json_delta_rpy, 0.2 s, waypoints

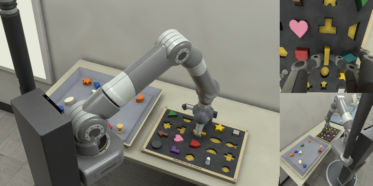R 642 -69 844, 3 1 -100, 89 45 3, 13, tips 0 -18 176, 30 100 174, 0 18 179, -30 100 174. Base. Camera -369 -734 2042, 52 57 -64, 75 -66 2

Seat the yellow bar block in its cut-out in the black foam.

{"arm": {"position": {"x": -1.1, "y": 0.8, "z": 8.9}, "grip": 0.12, "thumb": {"thumb_x": 0.0, "thumb_y": -6.2, "thumb_z": -0.2}, "index": {"index_x": 0.0, "index_y": 3.3, "index_z": -1.9}, "middle": {"middle_x": 0.0, "middle_y": 4.7, "middle_z": -0.6}, "ring": {"ring_x": 0.0, "ring_y": 3.5, "ring_z": -2.0}}}
